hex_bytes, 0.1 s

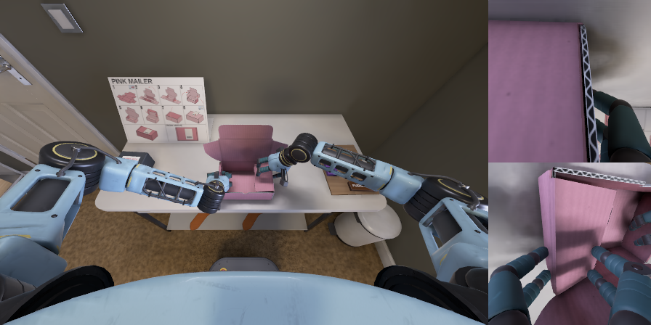R 91 567 351, -37 91 20, -93 -36 -7, 55, tips 18 -35 131, 19 36 131, -19 33 131, -19 -34 131. L -98 604 343, 0 70 71, -100 0 -1, 7, tips 18 14 129, 19 -9 128, -19 -9 128, -19 13 129. Base. Head 0 55. Camera 637, 0 82 57, 100 0 0

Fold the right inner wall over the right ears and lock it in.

80A7E781D8517A27E4E238007D680B80083A81780083B8188007C28198007FA7FD800800800F78800800800800800800800800800800800800800800800800800
